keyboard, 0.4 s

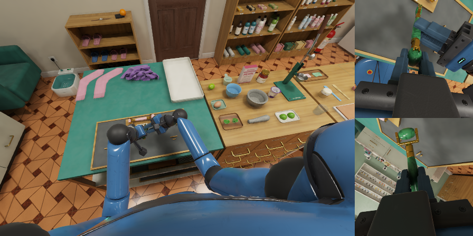R -176 702 388, -84 53 -4, 45 66 -60, 17. L -176 644 325, 10 89 44, 88 -29 38, 23. Base. Camera 839, 0 83 55, 100 0 0

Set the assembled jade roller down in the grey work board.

R> x17 L> a1 f3 w3 q1 x11
